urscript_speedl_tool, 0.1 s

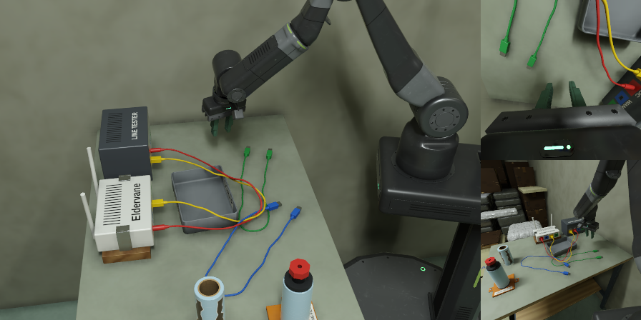R -58 841 1238, -12 97 22, -88 0 -47, 32. Base. Camera 939, 0 61 79, 100 0 0

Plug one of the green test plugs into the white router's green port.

speedl(in_tool([0.020, -0.186, 0.005, 0.25, 0.27, 1.47]), a=5)
rq_move(182)
set_base([0.000, 0.000, 0.00])
